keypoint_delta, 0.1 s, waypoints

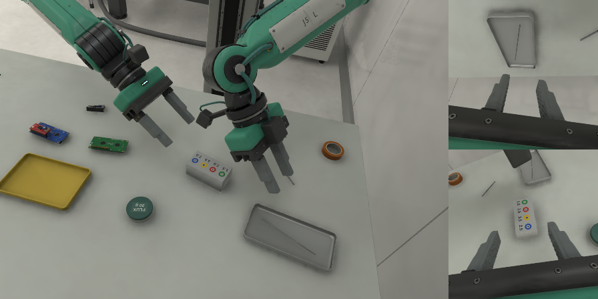R -49 453 456, 72 57 -39, -48 0 -88, 70. L 143 432 331, 52 77 -38, 59 1 81, 40. Camera 552, 8 74 67, 99 -10 0

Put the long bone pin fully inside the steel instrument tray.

done
